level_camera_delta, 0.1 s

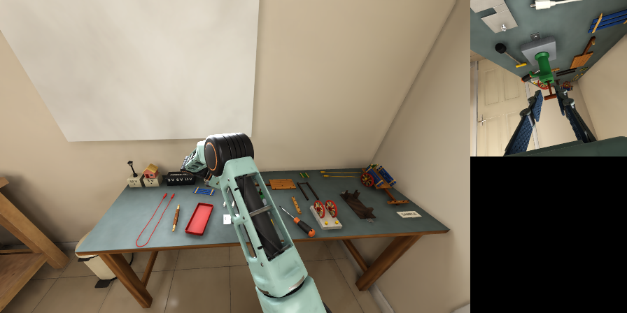R 59 504 561, 88 46 5, -6 0 100, 32. Base. Camera 666, 0 51 86, 100 0 0

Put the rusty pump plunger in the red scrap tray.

R509505501500500500500 B500500500
